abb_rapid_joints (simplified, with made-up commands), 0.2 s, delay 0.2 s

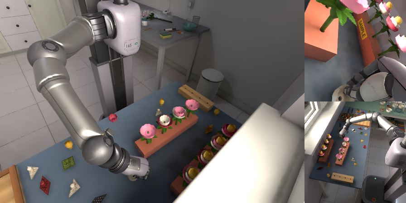R joints 99 55 51 64 -31 -44 -70, 573 -308 32, 0 0 -100, 66 75 0, 0, tips 12 32 104, 14 44 105, 6 37 61, -8 34 54. Torso joints 704. Base. Camera 723 -423 549, -51 50 -70, 66 75 6
MoveAbsJ [99.3,54.9,50.6,64.5,-31.2,-43.6,-69.5], v10, fine, tool0;
g_MoveTo 0.0;
Set_thumb [12.3,32.0,104.4];
Set_index [13.9,43.9,105.4];
Set_middle [5.7,36.9,60.7];
Set_ring [-8.3,33.9,53.9];
Set_torso [703.8];
Set_base [0.0,0.0,0.0];

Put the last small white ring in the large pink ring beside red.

MoveAbsJ [114.7,58.4,46.9,74.3,-39.5,-48.0,-56.8], v400, fine, tool0;
Set_thumb [12.6,36.0,103.4];
Set_index [14.9,40.5,104.6];
Set_middle [5.7,36.8,59.4];
Set_ring [-8.3,33.8,53.5];
